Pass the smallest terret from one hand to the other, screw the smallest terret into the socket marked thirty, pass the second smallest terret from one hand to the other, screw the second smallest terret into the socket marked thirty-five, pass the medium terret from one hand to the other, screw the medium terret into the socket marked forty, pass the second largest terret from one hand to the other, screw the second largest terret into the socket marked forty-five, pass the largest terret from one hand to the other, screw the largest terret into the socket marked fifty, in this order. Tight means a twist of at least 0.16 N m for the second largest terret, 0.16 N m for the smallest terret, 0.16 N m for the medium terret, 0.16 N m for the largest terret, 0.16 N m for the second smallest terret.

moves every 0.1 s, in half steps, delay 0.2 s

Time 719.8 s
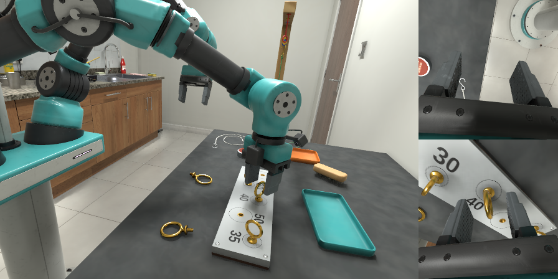C519 R536568366500600500569500428047 L490536436490592463404500527068

R500500500503396499500
R500500500501396498500
R500500500500396500500
R500500500500396500500
R500500500501398498500
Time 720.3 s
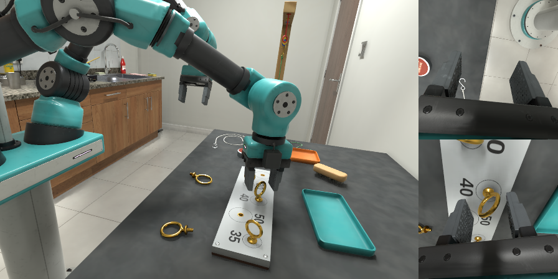C519 R536568366500600500598500520047 L490536436490592463404500527068

R500498500501396498500
R500500500500396500500
R500500500500394500500
R500500500502396501460
R500500500502422501460
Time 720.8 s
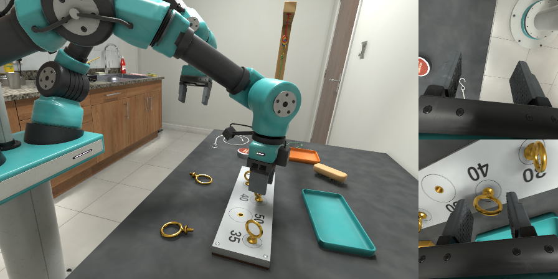C519 R536568366500600500537501593047 L490536436490592463404500527068

R500502500500460500460
R500502500500486500467
hold
hold
hold
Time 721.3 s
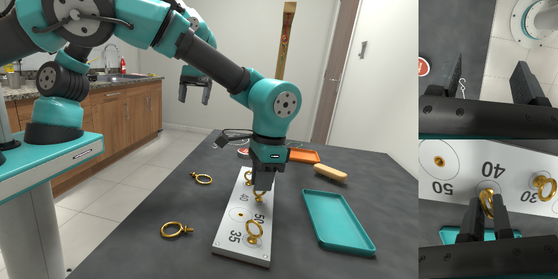C519 R536568366499600500489500599011 L490536436490592463404500527068

hold
hold
R502500501500546500500
R502500501500590500500
R500500500498604499500
R500500500498604499500
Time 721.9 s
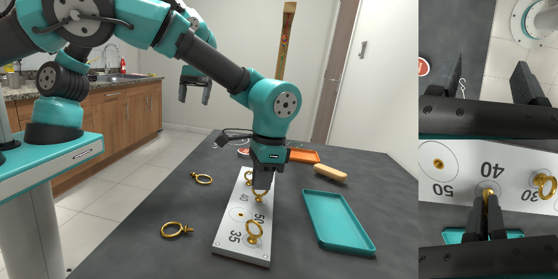C519 R536568366499600500503500600005 L490536436490592463404500527068

R500500500500604500500
R500500500500606500500
R500500500499606502500
R500500500499602502500
R500500500497604501500
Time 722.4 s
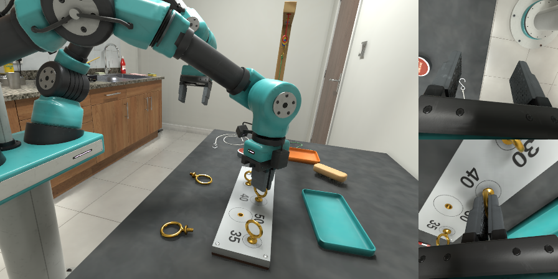C519 R536568366500600500586500551005 L490536436490592463404500527068

R500500500499606502500
R500500500499606502500
R500500500497604501500
R500500500499604502500
R500500500499604502500
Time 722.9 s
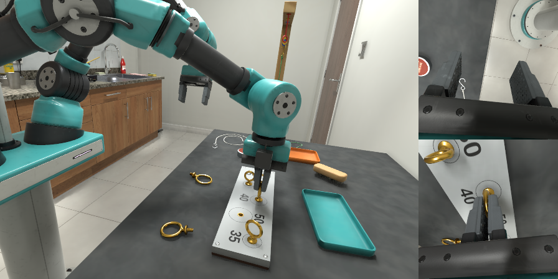C519 R536568366500600501590500457005 L490536436490592463404500527068

R500500500499604504500
R500500500499606504500
R500500500499606504500
R500500500499606504500
R500500500499604502500
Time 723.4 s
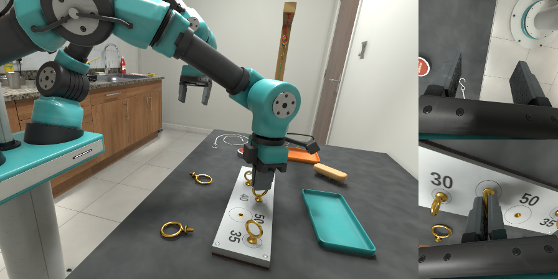C519 R536568366501600500513500401005 L490536436490592463404500527068

R500500500501604503500
R500500500501604503500
R500500500501604503500
R500498500501604503500
R500498500501604503500
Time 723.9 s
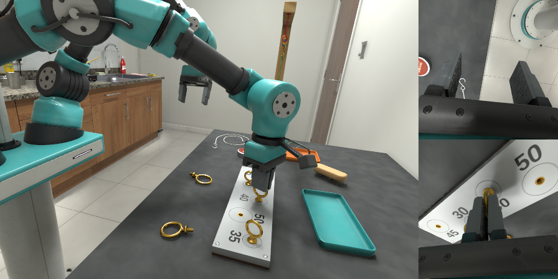C519 R536568366501600499423500436005 L490536436490592463404500527068

R500498500502604501500
R500498500500604500500
R500498500500604500500
R500498500500604500500
R500498500500606500523
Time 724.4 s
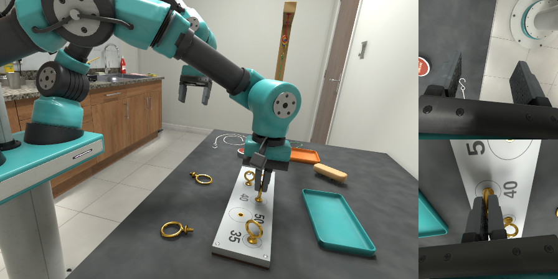C519 R536568366500600500404500530005 L490536436490592463404500527068

R500498500500578500500
R500500500499542502500
hold
R500500500500502500500
hold
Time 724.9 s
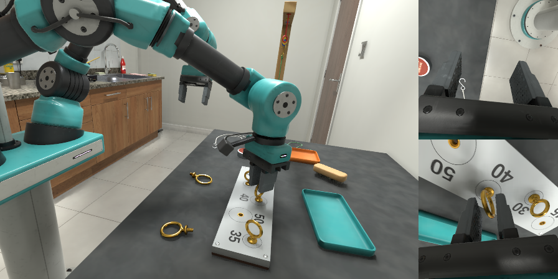C519 R536568366500600500452500588027 L490536436490592463404500527068

hold
R500500500500492500519
R500500500500456500500
R500500500500416500500
R502500501501400498500
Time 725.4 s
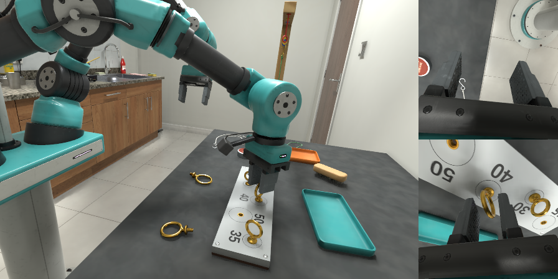C519 R536568366500600500451500587032 L490536436490592463404500527068

R500500500503396499500
R500500500502396501500
R500500500500394500500
R500502500500398500500
R500500500500398500500
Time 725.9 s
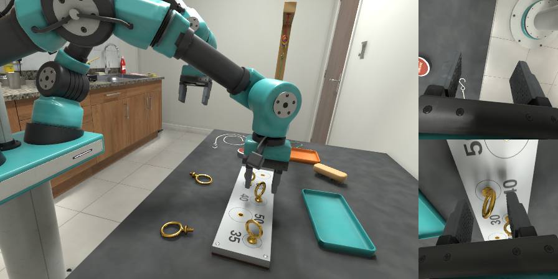C519 R536568366500600500401500515047 L490536436490592463404500527068

R500500500501396498500
R500500500503394499500
R500500500502394501500
R500500500500396500500
R500500500501396498500
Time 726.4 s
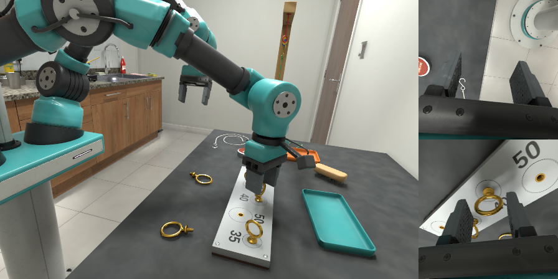C519 R536568366500600500433500425047 L490536436490592463404500527068

R500500500500396500500
R500500500500396500500
R500500500500394500500
R500500500501396498500
R500500500501396498500
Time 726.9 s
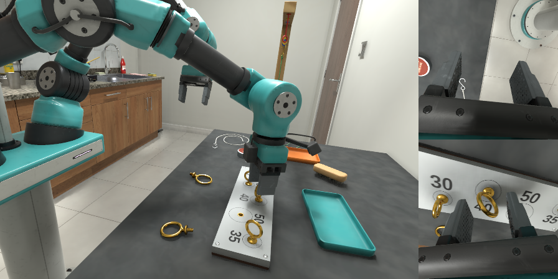C519 R536568366500600500527500404047 L490536436490592463404500527068

R500500500500396500500
R500500500500398500500
R500500500502398501500
R500500500500396500500
R500500500501394498500
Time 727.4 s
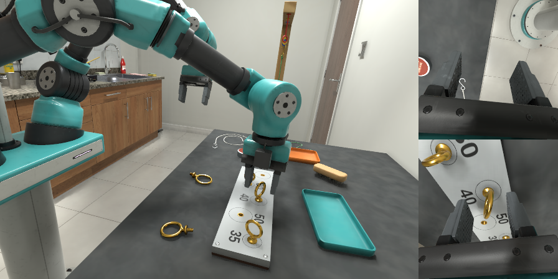C519 R536568366500600500595500470047 L490536436490592463404500527068

R500500500501394498500
R500500500500398500500
R500500500500398500500
R500500500502396501500
R500500500502394501500
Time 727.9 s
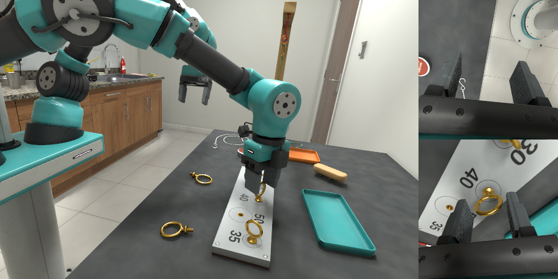C519 R536568366500600500577500564047 L490536436490592463404500527068

R500500500501396498460
R500500500501422498460
R500502500500460500460
R500502500500488500467
R500502500500498500500
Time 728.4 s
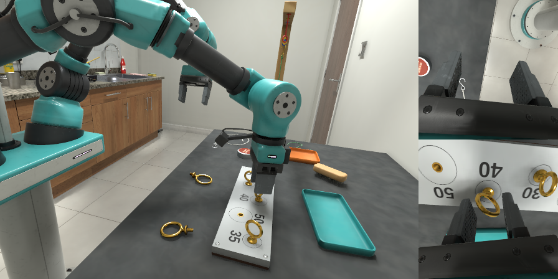C519 R536568366500600500495500600033 L490536436490592463404500527068

hold
hold
R500500500500508500500
R500500500500544500500
R500500500500582500500
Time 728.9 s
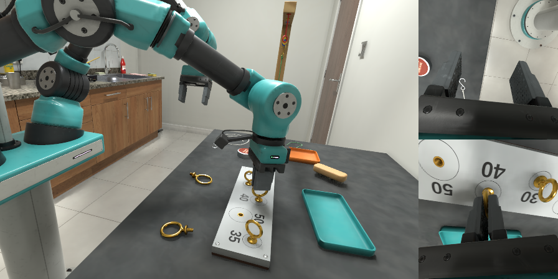C519 R536568366500600500489500599006 L490536436490592463404500527068

R500500500500598500500
R500500500499600502500
R500500500499600502500
R500500500499602502500
R500500500499600502500
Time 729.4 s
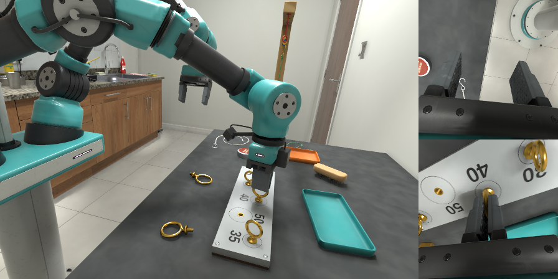C519 R536568366500600500556500583005 L490536436490592463404500527068

R500500500499604502500
R500500500499602502500
R500500500499602502500
R500500500499602502500
R500500500499602502500
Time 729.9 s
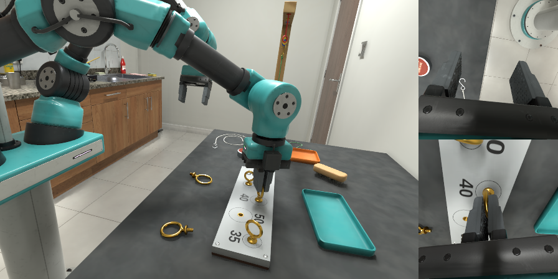C519 R536568366500600500600500500005 L490536436490592463404500527068

R500500500499602502500
R500500500497602501500
R500500500497594501500
R500500500499582502500
R500500500499564502500
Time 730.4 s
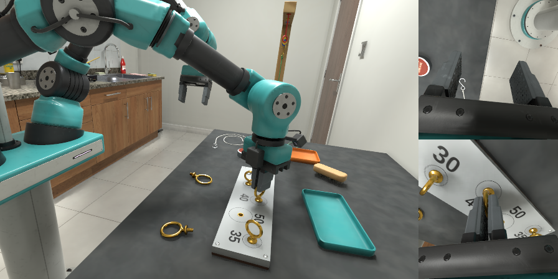C519 R536568366500600500557500418005 L490536436490592463404500527068

R500500500499550502500
R500500500499538502500
R500498500499528502500
R500498500501518503500
R500498500501510503500
